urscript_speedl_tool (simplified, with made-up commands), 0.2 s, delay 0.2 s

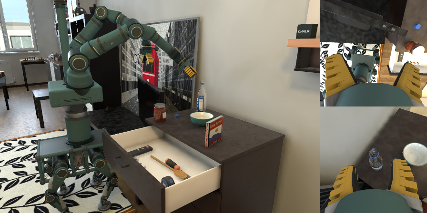R 224 226 1523, 67 71 -20, -29 0 -96, 63. L -94 162 1627, 0 100 0, 44 0 -90, 87. Camera 653, 0 28 96, 100 1 0

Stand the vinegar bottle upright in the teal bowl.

right: speedl(in_tool([-0.003, 0.004, 0.136, 0.00, 0.00, 0.00]), a=5)
right: rq_move(85)
left: speedl(in_tool([0.000, 0.000, 0.000, 0.00, 0.00, 0.00]), a=5)
left: rq_move(1)
